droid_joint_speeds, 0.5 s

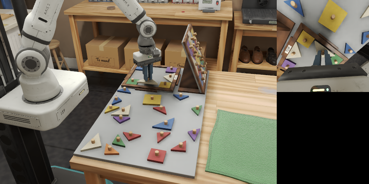R joints -29 24 120 0 36 74, 450 217 959, 0 0 -100, -71 -71 0, 11. Torso joints 538. Base. Camera 752 -755 1504, -29 80 -52, 95 31 -5

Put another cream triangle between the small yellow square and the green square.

[0.00, 0.04, 0.00, 0.00, -0.04, 0.02, 1.00, 0.000, 0.000, 0.000, 0.000]
